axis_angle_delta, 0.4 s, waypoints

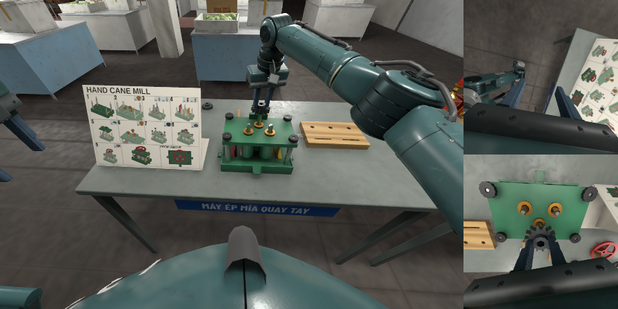R 647 -66 1038, 14 4 -99, -26 97 0, 29. L 299 381 1118, 0 1 -100, 100 2 0, 60. Base. Head 3 46. Camera 110 4 1342, 70 4 -72, 5 -100 0

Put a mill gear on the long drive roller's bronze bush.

right position: 0.0 0.0 -1.0; gripper: 0.0
left position: 0.0 0.0 0.0
